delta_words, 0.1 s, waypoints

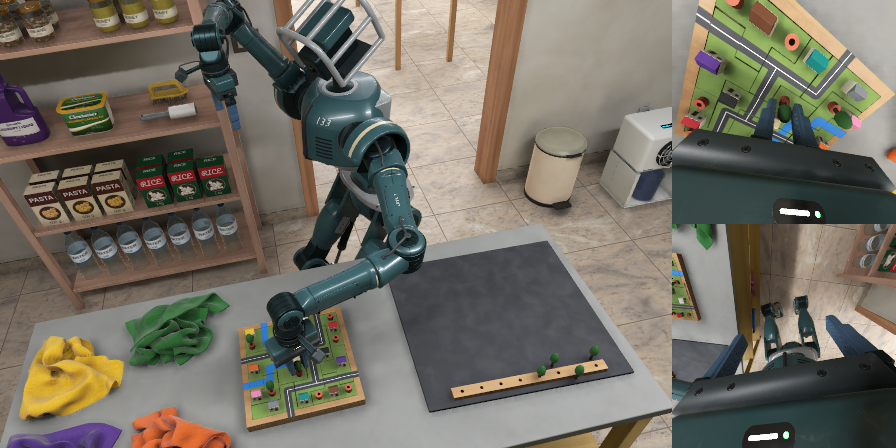R -339 685 1160, 0 100 0, -51 0 86, 110. L -166 1030 618, 0 100 0, -85 0 -53, 23. Base. Camera 1090, -5 69 72, 100 8 0

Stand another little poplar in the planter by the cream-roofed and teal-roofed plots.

R up 1 L right 0 tipaway 0 open 4 B500500500
